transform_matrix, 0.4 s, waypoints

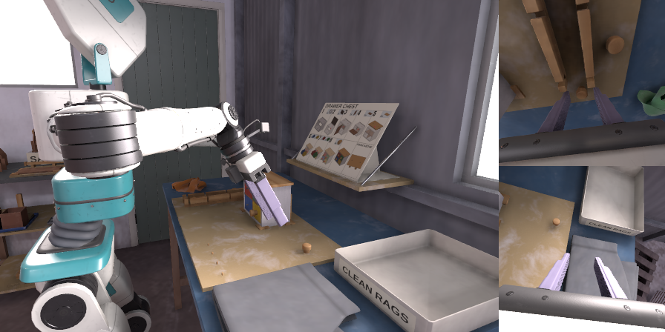R 451 -363 182, 45 -14 -88, 0 -99 15, 55. L 665 263 44, 42 0 -91, 1 100 0, 52. Base. Camera 168 -932 448, 35 91 -22, 93 -36 0
right matrix: 0.892 0.000 0.451 0.451 0.069 -0.988 -0.137 -0.363 0.446 0.154 -0.882 0.182; gripper: 0.055
left matrix: -0.907 0.012 0.421 0.665 0.012 1.000 -0.004 0.263 -0.421 0.001 -0.907 0.044; gripper: 0.052
base: 0.000 0.000 0.000

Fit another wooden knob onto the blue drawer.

left matrix: -0.907 0.012 0.421 0.669 0.012 1.000 -0.004 0.263 -0.421 0.001 -0.907 0.035; gripper: 0.020
